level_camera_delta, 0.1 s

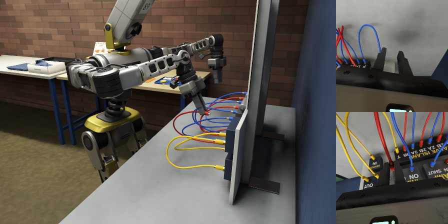R 126 359 913, 41 89 -21, 48 -1 88, 13. L 264 362 1352, 10 99 -9, 65 1 76, 29. Base. Camera 569, -1 37 93, 100 1 0

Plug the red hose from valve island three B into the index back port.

R534512489497493496487 L500500500500500500500 B500500500
